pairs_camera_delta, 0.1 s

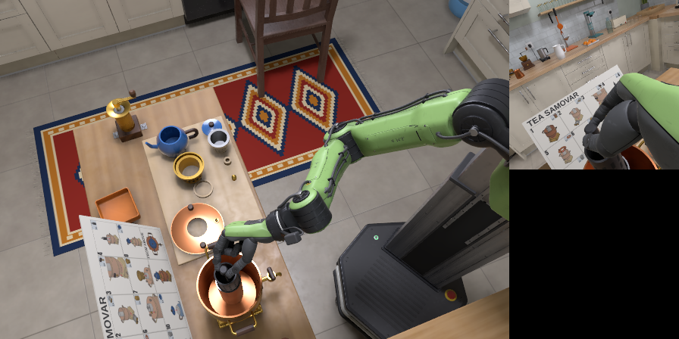R -62 210 887, -40 88 26, -87 -45 21, 3, tips 15 35 124, 15 62 125, 7 45 63, -10 43 55. Camera 1249, -1 -45 -89

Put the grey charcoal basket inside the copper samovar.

position x=+2 y=+6 z=+18 rotation rx=-1.0 ry=-1.2 rz=-1.4 grip=-3 thumb thumb_x=+2 thumb_y=+19 thumb_z=-8 index index_x=+3 index_y=-20 index_z=-7 ring ring_x=+0 ring_y=+0 ring_z=+0
